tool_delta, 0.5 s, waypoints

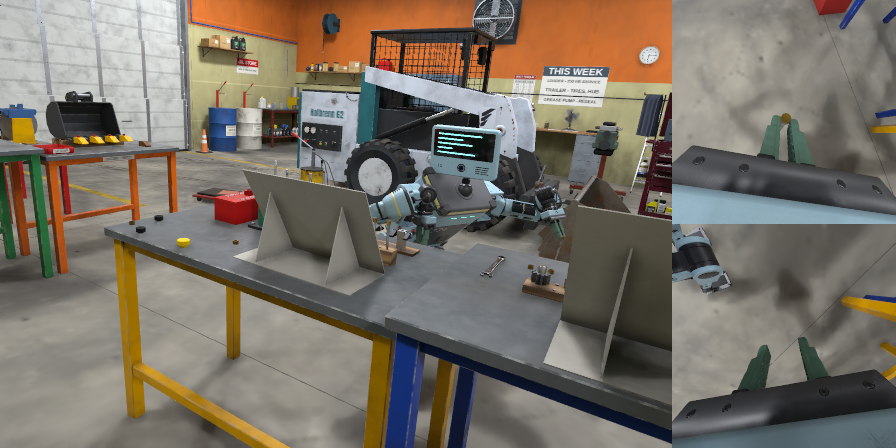R 397 573 1833, 0 100 -1, 36 0 -93, 40. L 1061 554 1977, 29 82 -49, -86 1 -50, 11. Base. Camera 1269, 2 27 96, 100 -6 0

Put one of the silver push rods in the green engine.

R499500494500500500500 L561529412499520500489 B500500500
